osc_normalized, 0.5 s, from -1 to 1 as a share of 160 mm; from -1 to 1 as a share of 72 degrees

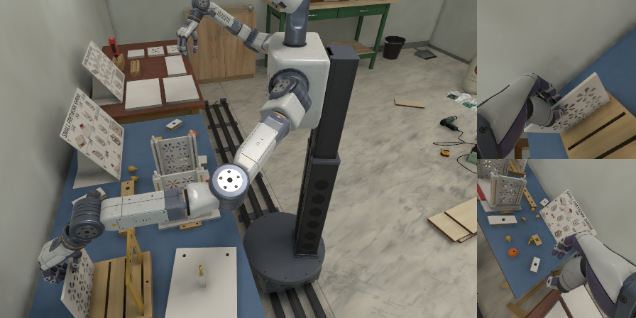R 499 -380 388, 0 0 -100, 64 77 0, 42, tips 15 18 124, 24 75 126, 6 75 125, -10 40 66, -22 40 59. L 641 635 184, 3 1 -100, -98 -20 -3, 11, tips 15 -34 124, 21 -60 125, 4 -59 125, -12 -58 122, -27 -59 110. Base. Camera 160 1044 895, 6 -78 -63, -100 -7 -1

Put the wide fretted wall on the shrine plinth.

[0.000, 0.000, 0.000, 0.000, 0.000, 0.000, 0.12, 0.000, 0.000, 0.000, 0.000, 0.000, 0.000, 0.000, 0.000, 0.000, 0.000, 0.000, 0.000, 0.000, 0.000, 0.000, 0.000, 0.000, 0.000, 0.000, 0.000, 0.000, 0.96, 0.000, 0.009, 0.002, 0.001, -0.001, -0.004, 0.000, 0.034, 0.000, 0.000, 0.042, 0.001, 0.000, 0.036, 0.000, 0.000, 0.000, 0.000]
